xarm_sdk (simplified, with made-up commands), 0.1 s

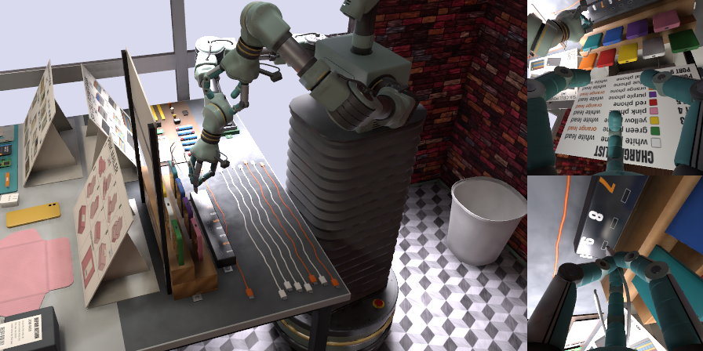R 567 -65 88, 34 1 -94, 91 -24 33, 1, tips 0 -6 146, 10 1 148, -7 6 147. L 554 135 470, 25 -28 -93, 1 96 -29, 62, tips 0 39 141, 34 -19 141, -33 -19 141. Base. Camera 1067 1227 1116, -40 -70 -59, -88 48 3
right.set_servo_cartesian([567.2, -64.7, 88.3, 160.7, -5.3, 76.8])
right.set_gripper_position(5)
right.move_thumb(0.0, -6.1, 145.8)
right.move_index(9.8, 0.5, 147.5)
right.move_middle(-7.2, 6.0, 147.2)
left.set_servo_cartesian([554.0, 135.2, 470.5, -162.7, 13.8, -176.4])
left.set_gripper_position(369)
left.move_thumb(0.0, 39.2, 141.0)
left.move_index(33.6, -19.3, 140.9)
left.move_middle(-33.4, -19.2, 141.0)
base.move(0.0, 0.0, 0.0)

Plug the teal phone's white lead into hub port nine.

right.set_servo_cartesian([568.6, -67.1, 87.8, 165.4, -10.5, 68.7])
right.set_gripper_position(2)
right.move_thumb(0.0, 0.1, 142.8)
right.move_index(-3.0, -1.6, 140.8)
right.move_middle(3.1, -1.6, 140.8)
left.set_gripper_position(374)
left.move_thumb(0.0, 39.4, 140.9)
left.move_index(33.1, -19.3, 140.7)
left.move_middle(-32.9, -18.8, 140.8)
base.move(0.1, 0.1, 0.0)
